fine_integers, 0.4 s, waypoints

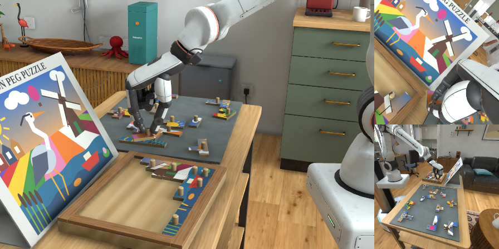R 597 -125 857, 0 -1 -100, 99 -11 1, 0, tips 21 51 177, 23 80 179, 9 63 95, -14 58 85, -31 57 77. Base. Camera 555 983 1301, -5 -93 -37, -100 4 3
59670,-12454,85740,23272,20916,-78,0,2137,5142,17691,2259,8008,17894,923,6251,9546,-1401,5790,8508,-3057,5742,7708,0,0,0

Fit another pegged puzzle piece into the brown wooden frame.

57020,-3345,85740,18051,25718,57,0,2166,5870,17509,2350,7281,17692,914,6233,9596,-1422,5806,8536,-3001,5740,7708,0,4,0
